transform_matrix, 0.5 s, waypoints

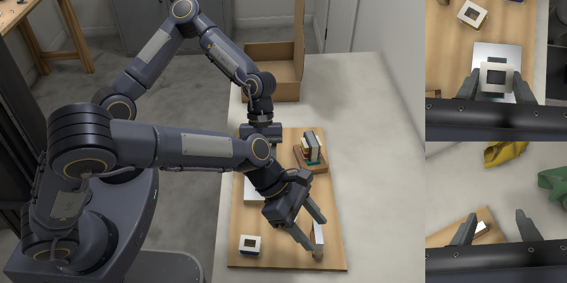R 608 -137 163, 60 -25 -76, -38 -92 0, 60. L 487 108 86, 4 -49 -87, -100 -5 -2, 49. Camera 534 -593 850, -18 71 -68, 98 14 -11
right matrix: 0.703 -0.385 0.598 0.608 -0.293 -0.923 -0.249 -0.137 0.648 0.000 -0.762 0.163; gripper: 0.060
left matrix: 0.032 -0.999 0.038 0.487 -0.868 -0.047 -0.494 0.108 0.495 -0.017 -0.868 0.086; gripper: 0.049

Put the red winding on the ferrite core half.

right matrix: 0.703 -0.384 0.599 0.607 -0.293 -0.923 -0.248 -0.138 0.648 -0.001 -0.762 0.164
left matrix: 0.037 -0.999 0.031 0.486 -0.880 -0.047 -0.472 0.108 0.473 -0.010 -0.881 0.069; gripper: 0.036
